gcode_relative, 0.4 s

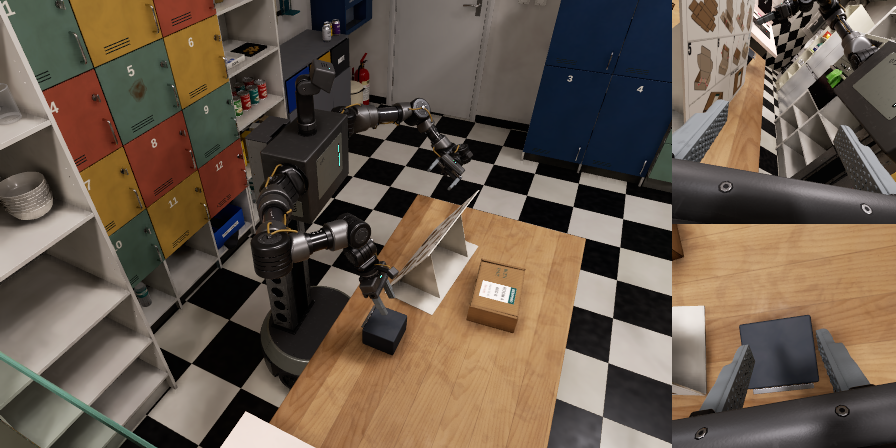R 497 -399 201, 42 0 -91, 0 -100 0, 60. L 480 313 199, -20 -98 -2, -85 16 50, 100. Base. Camera 772 -1309 1305, -33 69 -64, 91 41 -3

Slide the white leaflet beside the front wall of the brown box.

M2
